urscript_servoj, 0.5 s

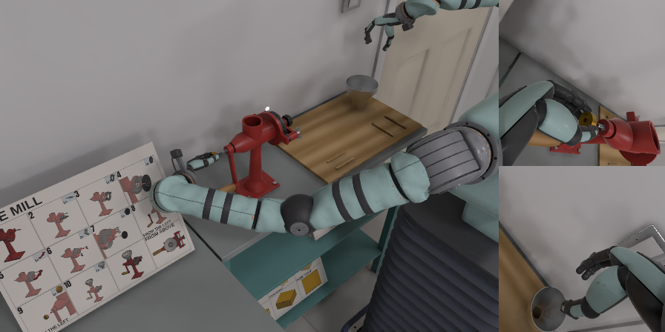R joints 91 74 -76 112 -134 71 -142, 542 -207 1112, 10 0 -100, 98 16 10, 44, tips 12 11 104, 20 68 105, 5 67 105. L joints 38 38 41 50 122 -129 81, 522 433 1010, 0 -100 0, -82 0 58, 17, tips 13 -24 105, 20 -53 105, 5 -53 105. Torso joints 291. Base. Camera -228 931 1779, 58 -47 -67, -63 -77 0
servoj([1.5838, 1.2954, -1.3263, 1.9524, -2.3344, 1.2457, -2.4790]) # right
rq_move(116) # right
set_thumb([0.012, 0.011, 0.104]) # right
set_index([0.020, 0.068, 0.105]) # right
set_middle([0.005, 0.067, 0.105]) # right
servoj([0.6663, 0.6550, 0.7130, 0.8652, 2.1286, -2.2487, 1.4130]) # left
rq_move(201) # left
set_thumb([0.013, -0.024, 0.105]) # left
set_index([0.020, -0.053, 0.105]) # left
set_middle([0.005, -0.053, 0.105]) # left
set_torso([0.291])
set_base([0.000, 0.000, 0.0000])

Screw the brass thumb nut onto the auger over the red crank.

set_middle([0.005, 0.068, 0.105]) # right
servoj([0.6638, 0.6533, 0.7108, 0.8692, 2.1437, -2.2572, 1.4178]) # left
rq_move(247) # left
set_thumb([0.013, -0.038, 0.101]) # left
set_index([0.019, -0.047, 0.103]) # left
set_middle([0.005, -0.046, 0.103]) # left
